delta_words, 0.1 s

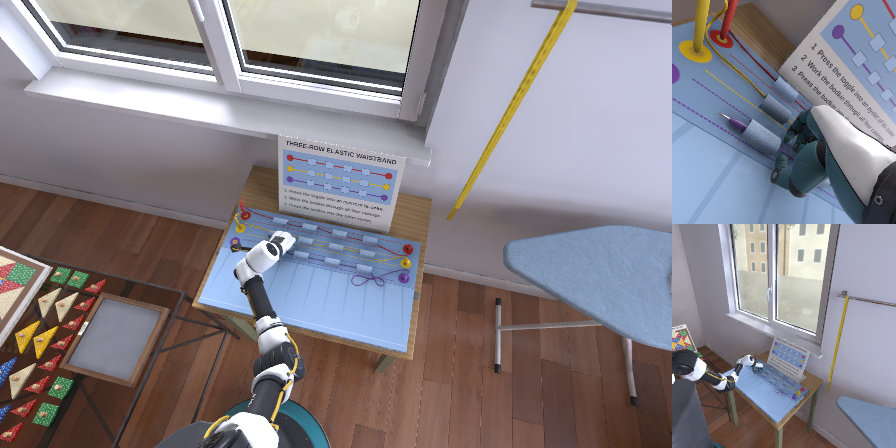R -194 1118 506, 5 100 -1, 23 0 97, 8, tips 18 30 106, 18 64 108, 6 43 74, -10 40 66, -21 39 60. Base. Camera 1118, -1 88 48, 100 1 0

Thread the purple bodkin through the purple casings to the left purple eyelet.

R right 1 up 10 open 1t500500500i500500500m500500500l500500500 B500500500
